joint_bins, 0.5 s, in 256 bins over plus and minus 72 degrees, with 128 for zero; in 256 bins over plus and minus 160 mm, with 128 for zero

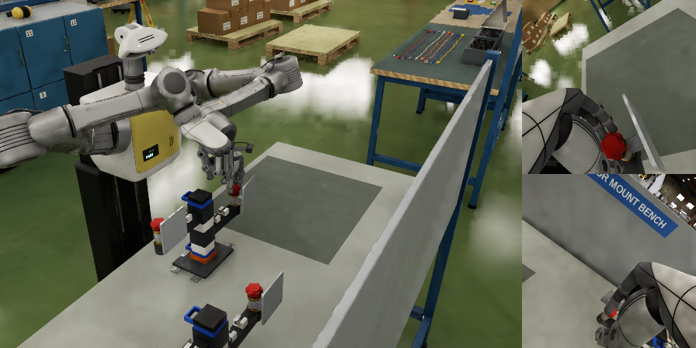R joints 106 88 -75 128 88 -79 66, 564 -279 357, 0 0 -100, 100 0 0, 11, tips 15 32 134, 17 70 135, 7 47 80, -11 44 71. L joints 105 29 -77 118 120 -102 -143, 440 -24 156, 6 -18 -98, 29 -94 19, 37, tips 14 -23 134, 26 -77 136, 7 -76 135, -11 -46 60. Torso joints 618. Base. Camera 1157 -1096 940, -44 75 -50, 86 51 1

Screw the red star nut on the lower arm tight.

128 128 128 128 128 128 128 25 128 128 128 128 128 128 128 128 128 128 128 128 130 136 124 125 141 156 190 112 128 131 128 127 123 129 128 122 129 128 131 136 129 128 128 128
